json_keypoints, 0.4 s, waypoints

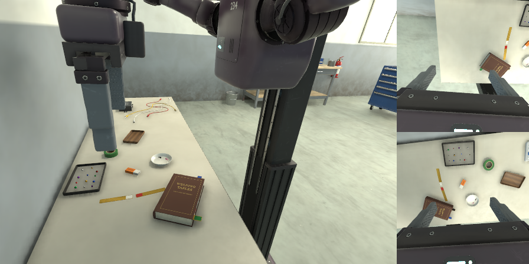R 489 -156 387, 0 0 -100, 0 -100 0, 110. L 425 326 438, 1 -3 -100, -4 -100 3, 110. Base. Camera 389 594 541, -26 -86 -43, -96 27 5
{"right": {"points": [489.9, -155.4, 507.4, 489.4, -90.5, 387.3, 489.4, -220.5, 387.5]}, "left": {"points": [423.9, 330.2, 557.9, 422.7, 261.2, 440.2, 427.7, 391.1, 435.8]}, "base": [0.0, 0.0, 0.000]}

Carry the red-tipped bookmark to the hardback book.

{"right": {"points": [487.3, -154.4, 508.8, 487.1, -89.5, 388.7, 487.0, -219.5, 388.9]}, "left": {"points": [383.0, 329.4, 488.5, 375.8, 252.4, 386.8, 414.0, 328.2, 364.6]}, "base": [0.2, 0.0, 0.000]}
